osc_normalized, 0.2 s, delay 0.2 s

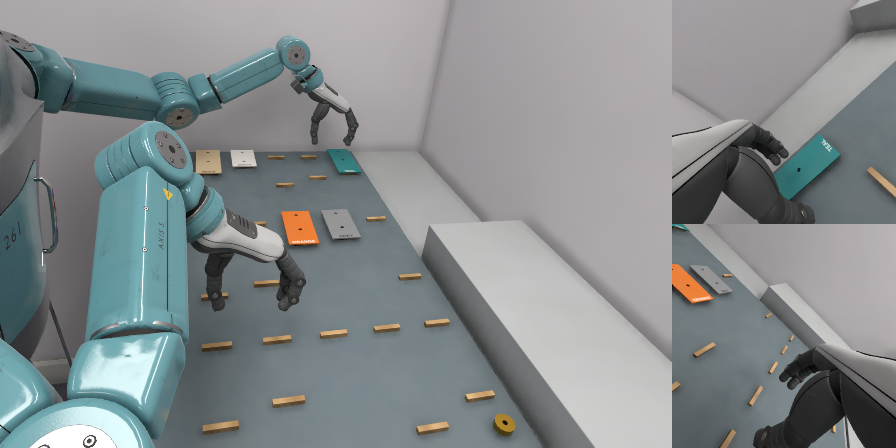R 460 -162 104, 0 0 -100, 100 0 0, 65, tips 16 7 124, 22 87 126, 4 87 125. L 710 422 79, 0 -1 -100, -100 0 0, 66, tips 15 -6 124, 21 -87 126, 4 -87 126. Base. Camera 413 -629 512, 26 81 -52, 97 -24 10

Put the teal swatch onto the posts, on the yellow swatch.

[0.000, 0.000, 0.000, 0.000, 0.000, 0.000, -0.36, 0.000, 0.000, 0.000, 0.000, 0.000, 0.000, 0.000, 0.000, 0.000, 0.031, -0.001, -0.053, 0.006, 0.001, 0.012, -0.37, 0.000, 0.000, 0.000, 0.000, 0.000, 0.000, 0.000, 0.000, 0.000, 0.000, 0.000, 0.000]
